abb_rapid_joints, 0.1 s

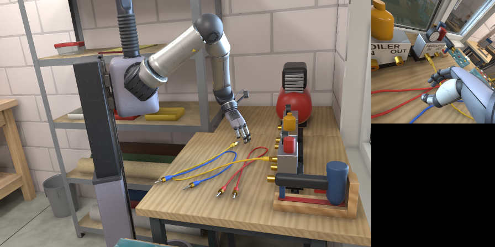R joints 131 21 27 125 86 65 6, 421 -171 101, 27 9 -96, -5 -99 -10, 27, tips 13 20 105, 20 59 105, 5 59 106, -8 34 55. Torso joints 804. Base. Camera 40 -1217 558, 14 93 -33, 98 -18 -10
MoveAbsJ [130.8,20.6,26.6,125.1,85.9,65.0,6.0], vmax, fine, tool0;
g_MoveTo 26.5;
Set_thumb [12.7,19.8,104.7];
Set_index [19.9,58.9,105.0];
Set_middle [5.2,58.9,105.5];
Set_ring [-8.4,34.1,55.1];
Set_torso [804.5];
Set_base [0.0,0.0,0.0];

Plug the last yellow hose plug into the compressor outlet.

MoveAbsJ [129.0,9.9,33.2,128.5,79.0,65.8,5.6], vmax, fine, tool0;
g_MoveTo 26.1;
Set_thumb [12.8,19.8,104.6];
Set_index [19.9,59.0,105.0];
Set_middle [5.2,58.8,105.4];
Set_ring [-8.4,34.1,55.2];
Set_base [-0.1,0.1,0.0];
